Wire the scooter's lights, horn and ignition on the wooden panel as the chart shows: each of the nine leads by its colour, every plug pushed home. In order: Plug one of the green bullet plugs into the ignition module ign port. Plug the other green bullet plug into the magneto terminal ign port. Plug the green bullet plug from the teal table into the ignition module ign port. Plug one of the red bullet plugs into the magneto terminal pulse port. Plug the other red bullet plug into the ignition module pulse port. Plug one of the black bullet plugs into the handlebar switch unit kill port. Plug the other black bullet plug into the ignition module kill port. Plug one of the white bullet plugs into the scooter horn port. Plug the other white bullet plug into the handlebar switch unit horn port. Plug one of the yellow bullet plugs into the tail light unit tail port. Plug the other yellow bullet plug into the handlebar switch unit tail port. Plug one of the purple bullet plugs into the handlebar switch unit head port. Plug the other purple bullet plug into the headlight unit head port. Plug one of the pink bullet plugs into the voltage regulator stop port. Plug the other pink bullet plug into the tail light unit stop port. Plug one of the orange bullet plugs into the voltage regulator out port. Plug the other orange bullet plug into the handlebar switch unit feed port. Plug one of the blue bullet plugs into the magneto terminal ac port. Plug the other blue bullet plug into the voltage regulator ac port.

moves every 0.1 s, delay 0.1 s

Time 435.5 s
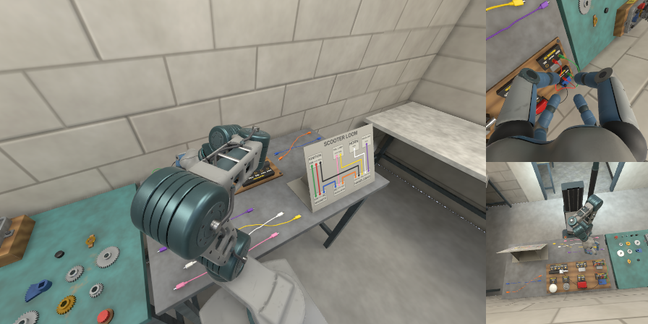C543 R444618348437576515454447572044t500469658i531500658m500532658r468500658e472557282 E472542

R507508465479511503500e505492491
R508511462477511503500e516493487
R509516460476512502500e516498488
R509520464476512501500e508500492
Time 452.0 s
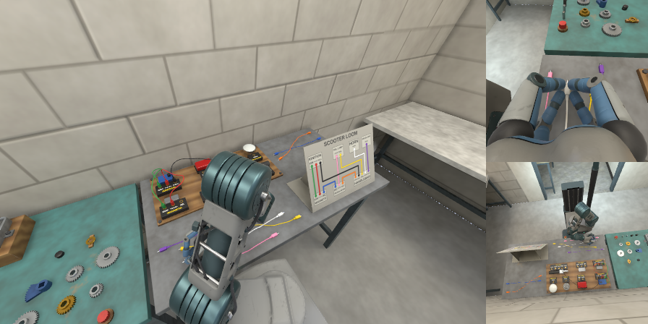C543 R450664307431562462504555583017t500483656i515500656m500520657r482500657e492564300 E472542

R510477510509495497500
R511472512514492494500
R509473513516490491500
R508474516518490488500
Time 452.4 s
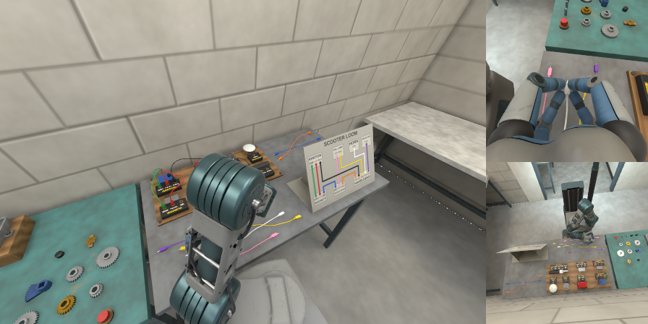C543 R454655311438571467500542591017t500483656i515500656m500520657r482500657e484558288 E472542

R507473519518490487500
R507471524519493487500
R506470529519496488500
R504469537518498487500
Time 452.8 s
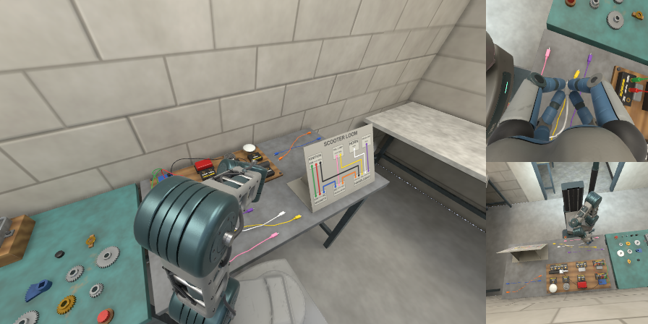C543 R458643321457589482494517598017t500483656i515500656m500520657r482500657e476555272 E472542

R503468545517500487500
R504470552515502489500
R507474554512504490500
R511478556510506492500
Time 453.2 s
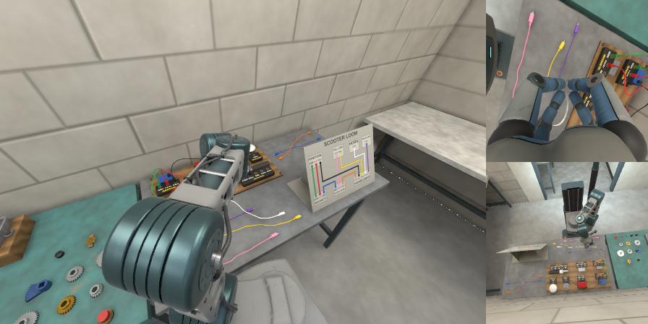C543 R460631341474597503496496600017t500483656i515500656m500520657r482500657e475555273 E472542

R514481556508506493500
R520485555507506494500
R524488555507506494500
R528492555507506495500
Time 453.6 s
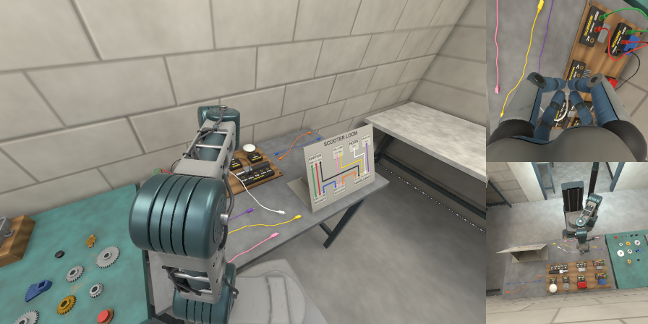C543 R467623364485598515503485599017t500483656i515500656m500520657r482500657e476556286 E472542

R530497553506506496500e507509536
R533503553507506497500
R532508552508506497500
R526512554509506498500
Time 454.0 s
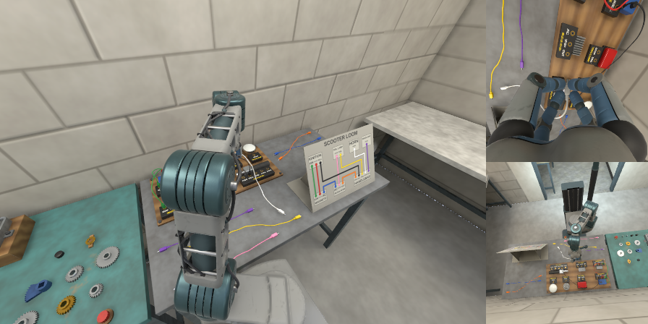C543 R480622387492597525510476597017t500483656i515500656m500520657r482500657e479559302 E472542

R518513557510506497500
R506509559511505495500
R496506559510503492500
R490510558508501486500
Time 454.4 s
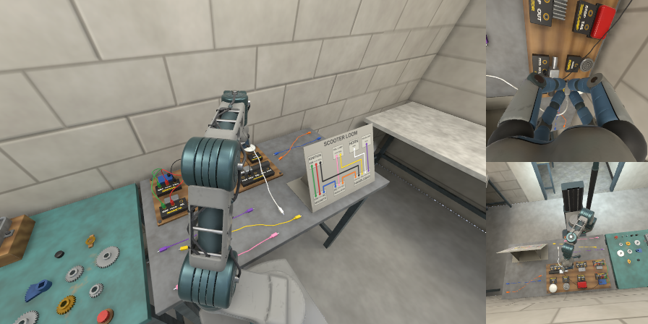C543 R486625411499593537516463592017t500483656i515500656m500520657r482500657e479564317 E472542

R488518553506499481500
R487533539504498477500
R489545522502497476500
R490553507501497475500e466530518
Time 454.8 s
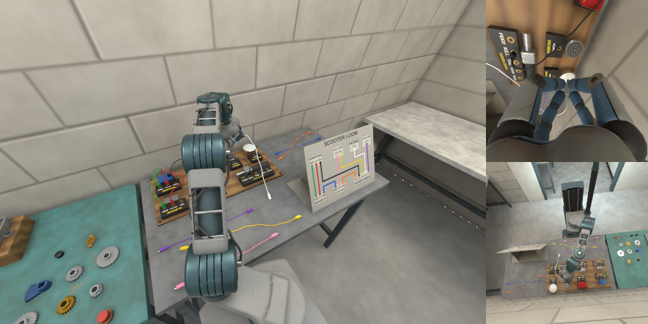C543 R482635430522587543503455589017t500483656i515500656m500520657r482500657e468575333 E472542

R491555498500496477500e468532512
R492548494499497483500
R496536493499498490500
R499520495499498495500
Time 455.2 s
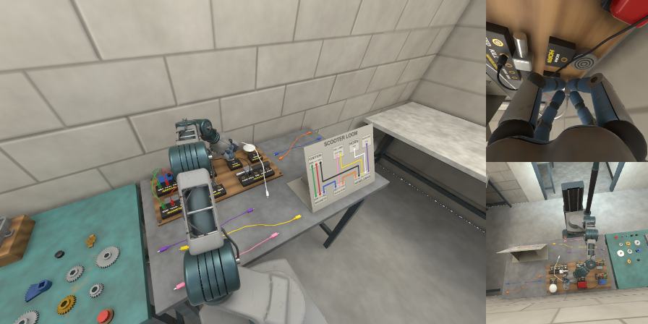C543 R479655431543579544487457589017t500483656i515500656m500520657r482500657e458585336 E472542

R500508498499499498500
hold
R501501500
hold
